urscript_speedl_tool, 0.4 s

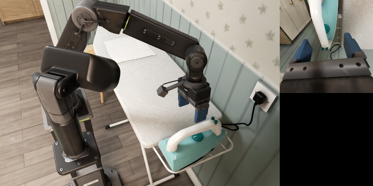R 170 538 478, 7 98 -16, -40 18 90, 80. Camera 1599, 0 70 72, 100 0 0

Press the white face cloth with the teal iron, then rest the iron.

speedl(in_tool([0.056, 0.038, -0.073, 0.00, 0.00, 0.00]), a=5)
rq_move(37)
